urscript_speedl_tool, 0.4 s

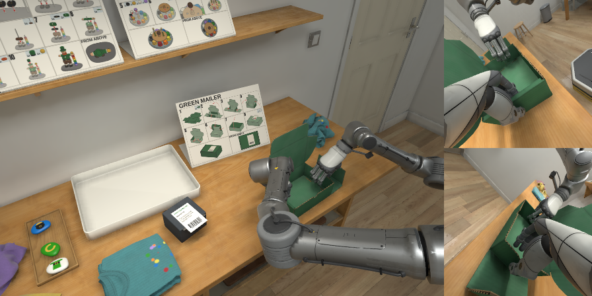R 403 904 922, -11 98 15, -83 0 -56, 36, tips 14 25 134, 25 77 135, 6 76 135, -12 77 131. L 206 923 815, -6 100 -4, -80 -7 -60, 4, tips 17 -40 133, 24 -60 133, 7 -61 133, -11 -61 130. Base. Camera 1780, -1 62 78, 100 2 0

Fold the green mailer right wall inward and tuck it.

speedl(in_tool([-0.013, 0.028, -0.043, 0.01, 0.14, 0.01]), a=5) # right
rq_move(166) # right
set_thumb([0.000, 0.000, 0.000]) # right
set_index([0.000, 0.000, 0.000]) # right
set_middle([0.000, 0.000, 0.000]) # right
set_ring([0.000, 0.000, 0.000]) # right
speedl(in_tool([0.000, 0.001, 0.000, 0.00, 0.00, 0.00]), a=5) # left
rq_move(254) # left
set_thumb([0.000, 0.000, 0.000]) # left
set_index([0.000, 0.000, 0.000]) # left
set_middle([0.000, 0.000, 0.000]) # left
set_ring([0.000, 0.000, 0.000]) # left
set_base([0.000, 0.000, 0.000])
